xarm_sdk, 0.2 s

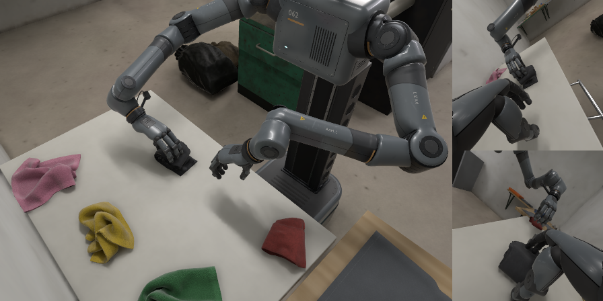R 566 -187 160, -5 30 -95, -13 94 31, 82, tips 17 -2 124, 28 96 125, 6 96 124, -17 96 122. L 512 59 215, 0 -1 -100, -32 95 -1, 43, tips 17 -17 124, 26 -76 125, 6 -77 125, -15 -77 121. Base. Camera 941 459 953, -48 -47 -74, -71 71 0
right.set_servo_cartesian([565.5, -187.4, 159.7, 162.1, -0.7, -172.1])
right.set_gripper_position(724)
right.move_thumb(16.6, -2.5, 123.7)
right.move_index(28.0, 95.6, 124.6)
right.move_middle(5.6, 95.9, 124.5)
right.move_ring(-17.0, 95.9, 121.5)
left.set_servo_cartesian([512.4, 58.9, 214.8, -179.5, 0.0, -161.2])
left.set_gripper_position(383)
left.move_thumb(16.6, -16.8, 123.6)
left.move_index(26.2, -76.4, 124.7)
left.move_middle(5.6, -76.7, 124.7)
left.move_ring(-15.2, -76.7, 121.5)
base.move(0.0, 0.0, 0.0)

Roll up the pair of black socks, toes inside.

right.set_servo_cartesian([565.6, -187.4, 153.8, 162.2, -0.7, -172.1])
right.set_gripper_position(741)
right.move_thumb(16.7, -3.7, 123.7)
right.move_index(27.8, 96.9, 124.6)
right.move_middle(5.6, 97.4, 124.4)
right.move_ring(-16.7, 97.2, 121.5)
left.set_gripper_position(381)
left.move_thumb(16.7, -16.6, 123.6)
left.move_index(26.1, -76.6, 124.7)
left.move_ring(-15.1, -76.9, 121.5)
